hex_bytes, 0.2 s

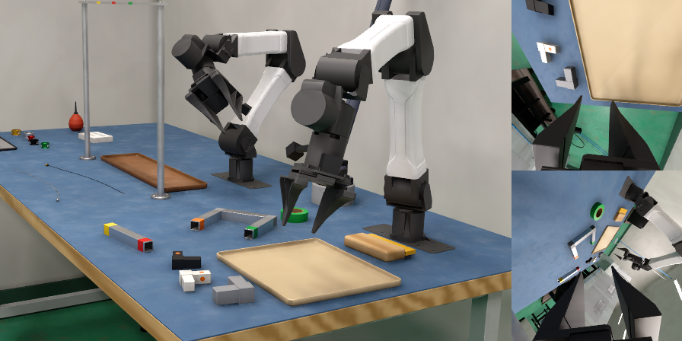R -51 265 1773, 27 49 -83, 77 -62 -12, 48. L 80 338 1202, -23 95 -22, 96 26 14, 48. Camera 446, 1 21 98, 100 -2 0

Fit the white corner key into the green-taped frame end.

82B8028E67A694F4A65B681F67F8947267DE7C55C1
